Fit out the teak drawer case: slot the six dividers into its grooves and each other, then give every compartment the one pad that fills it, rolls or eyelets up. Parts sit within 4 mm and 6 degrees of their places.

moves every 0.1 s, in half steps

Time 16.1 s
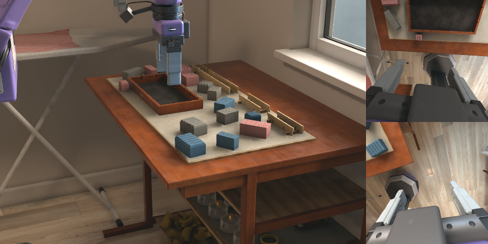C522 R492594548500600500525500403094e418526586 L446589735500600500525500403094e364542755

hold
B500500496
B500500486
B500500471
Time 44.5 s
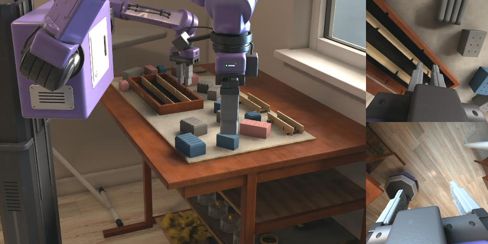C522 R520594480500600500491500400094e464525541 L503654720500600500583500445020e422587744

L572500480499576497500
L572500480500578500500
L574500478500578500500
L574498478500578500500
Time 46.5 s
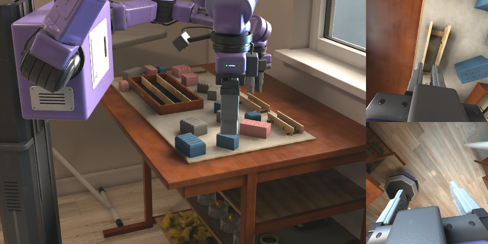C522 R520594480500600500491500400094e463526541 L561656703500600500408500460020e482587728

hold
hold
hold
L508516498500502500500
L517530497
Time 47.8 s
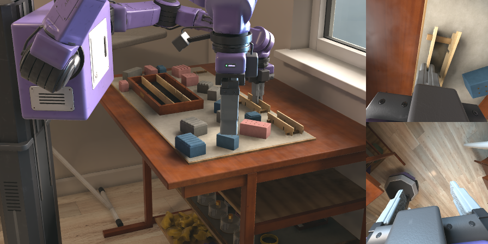C522 R520594480500600500491500400094e463526541 L564665703500600500408500461003e486590724

hold
hold
hold
L497476501500502500500
L492450502500506500500e486488513
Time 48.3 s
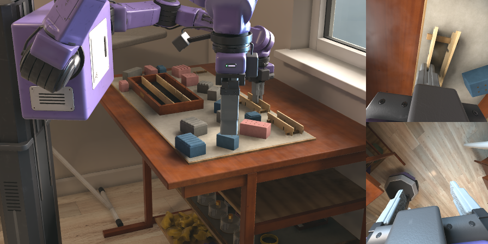C522 R520594480500600500491500400094e463526541 L564663703500600500408500462003e485590725

L461428504498526499500e459482538
L424426508500546500500
L390442511500566500500
L376462511500576500500
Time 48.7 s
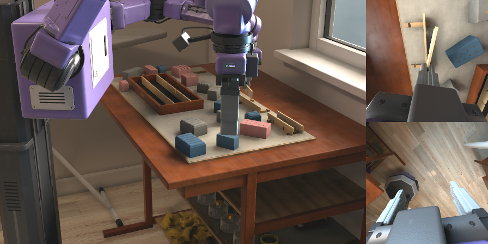C522 R520594480500600500491500400094e464525541 L551651704501600500401501490003e475587733

L370484512501582503500
L370494512501582503500
L370498512501582503500
L370500512501582503500
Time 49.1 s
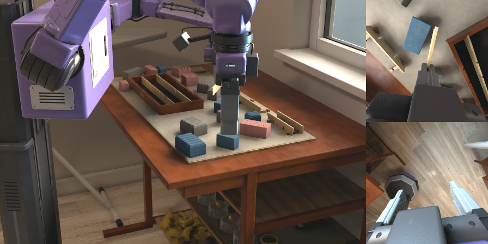C522 R520594480500600500491500400094e464525541 L528650706501600500408501539003e455586742

L370500512501582503500
L372502513501582503500e376500514
L372502513499582502500
L376504511499578502500
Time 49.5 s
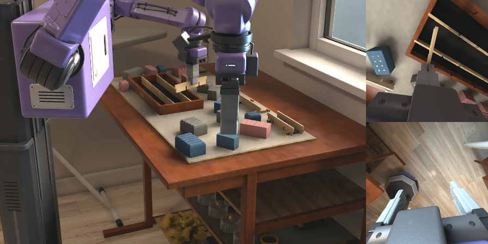C522 R520594480500600500491500400094e464525541 L505650708501600500438501578003e433587745

L398512507501564503500
L429520504501544503500
L460520502501526503500
L480514501499514502500
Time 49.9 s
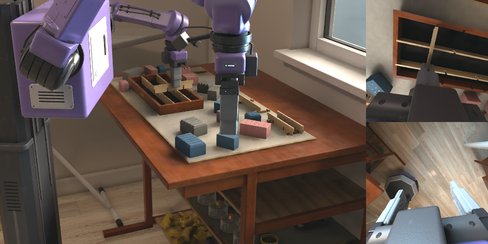C522 R520594480500600500491500400094e464525541 L493653709500600500460500592003e417588743

L492506502
hold
hold
hold
hold
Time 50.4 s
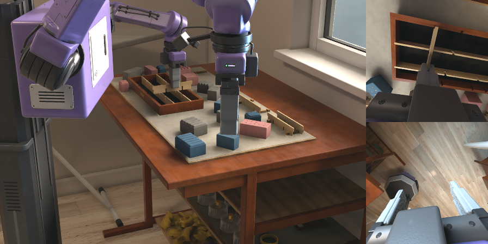C522 R520594480500600500491500400094e464525541 L493653709500600500462500592003e416588742

L500512500502500494500
L502524501505500489500
L498524499505500489500
L497516498
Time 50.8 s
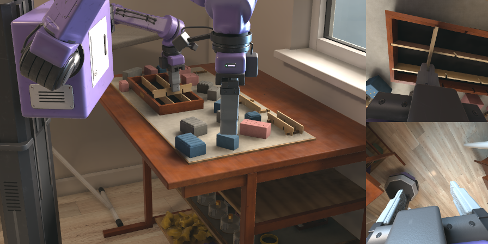C522 R520594480500600500491500400094e464525541 L493657709505600502462500592003e414589742

L497512498499500502500
L498514499497500508500
L502518501496498509500
L502520501497498508500
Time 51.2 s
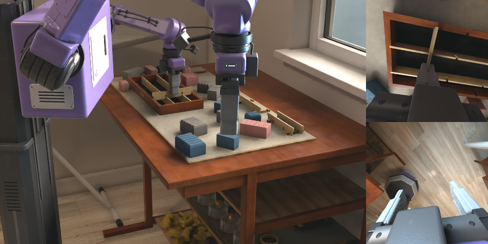C522 R520594480500600500491500400094e464525541 L492659709501600501461500592003e416588742

L501516503
L501510503
L498504506
L498504506
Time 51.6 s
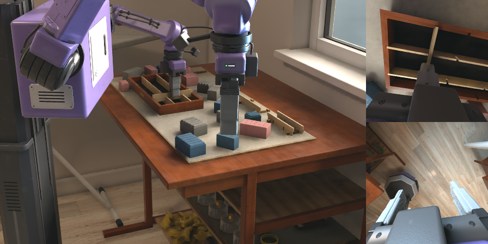C522 R520594480500600500491500400094e464525541 L492661710500600500461500592003e417588743

hold
L499504502
L500504500
L502504497
L502506494
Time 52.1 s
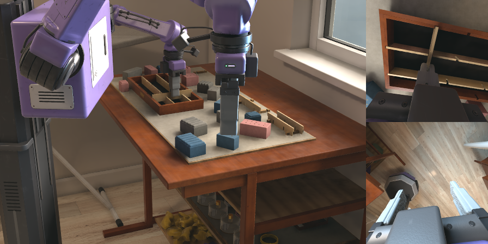C522 R520594480500600500491500400094e464525541 L492661710500600500461500592003e417588742

L503504492500500500500
L502504494
hold
L501506498
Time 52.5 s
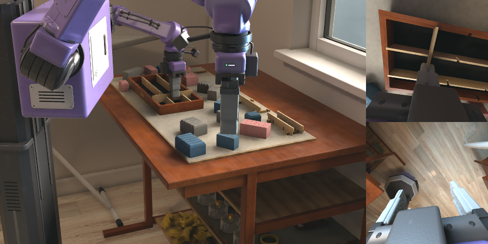C522 R520594480500600500491500400094e464525541 L492662710500600501461499592003e418588743

L500508500
L499512502
L499514502
hold
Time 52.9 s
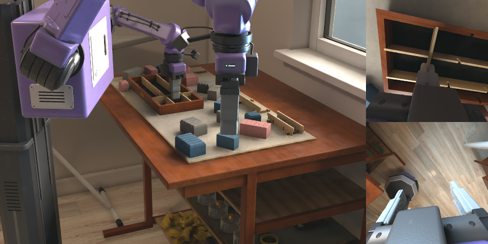C522 R520594480500600500491500400094e464525541 L492664710500600500461500592003e418589743

hold
hold
L500502500500500500513
hold
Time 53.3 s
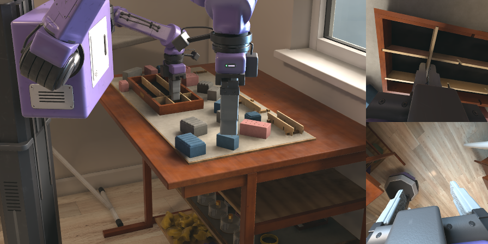C522 R520594480500600500491500400094e464525541 L492664710500600500461500592016e418589743

hold
hold
L500486500
L500466500
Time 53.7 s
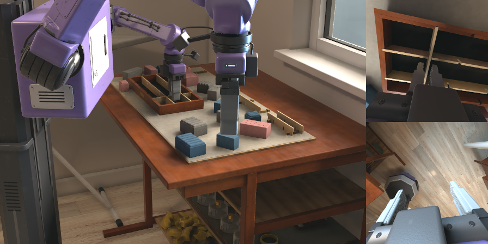C522 R520594480500600500491500400094e464525541 L492663710500600500461500592016e418589743

L519450496500486500500
L553446490500462500500
L587458487500438500500
L605476485500424500500
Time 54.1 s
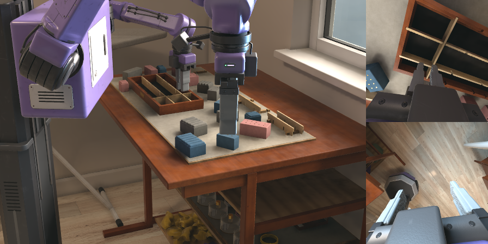C522 R520594480500600500491500400094e464525541 L502655708500600500440500580016e425588744

L609490483500420500504
L607498482500420500500
L607498482498420499500
L608500485498418499500
